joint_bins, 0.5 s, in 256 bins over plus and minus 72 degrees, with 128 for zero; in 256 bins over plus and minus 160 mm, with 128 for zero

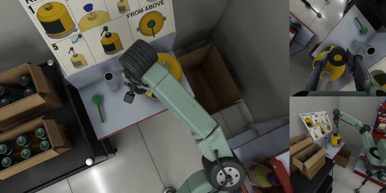R joints 77 111 -69 85 -69 111 -110, 658 -261 226, -1 0 -100, 82 57 -1, 50. Torso joints 575. Base. Camera 488 -169 1005, 17 -11 -98, -53 -85 0

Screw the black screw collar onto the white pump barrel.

123 135 127 105 126 135 77 84 128 128 128 128
